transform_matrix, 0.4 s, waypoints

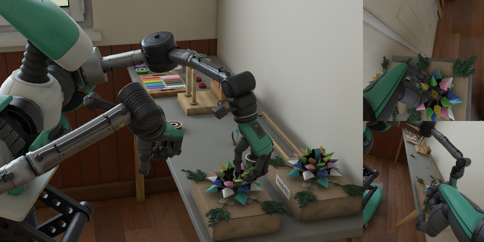R 415 -229 254, -8 8 -99, 25 97 6, 13, tips 17 27 106, 17 66 108, 6 44 74, -10 40 66, -22 39 59. L 608 -12 129, -29 16 -94, -83 45 33, 17, tips 15 -31 124, 24 -63 125, 7 -62 125, -10 -40 66, -21 -39 59. Base. Camera 575 -1127 774, -10 90 -42, 99 11 0
right matrix: -0.966 0.249 -0.077 0.415 0.242 0.967 0.082 -0.229 0.094 0.060 -0.994 0.254; gripper: 0.013; thumb: 0.017 0.027 0.106; index: 0.017 0.066 0.108; middle: 0.006 0.044 0.074; ring: -0.010 0.040 0.066; little: -0.022 0.039 0.059
left matrix: -0.474 -0.832 -0.289 0.608 -0.880 0.447 0.159 -0.012 -0.003 0.330 -0.944 0.129; gripper: 0.017; thumb: 0.015 -0.031 0.124; index: 0.024 -0.063 0.125; middle: 0.007 -0.062 0.125; ring: -0.010 -0.040 0.066; little: -0.021 -0.039 0.059
base: 0.000 0.000 0.000

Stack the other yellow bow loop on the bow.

right thumb: 0.017 0.028 0.107; little: -0.021 0.039 0.059
left matrix: -0.474 -0.832 -0.289 0.634 -0.880 0.447 0.159 -0.018 -0.003 0.330 -0.944 0.161; thumb: 0.015 -0.032 0.124; index: 0.024 -0.062 0.125
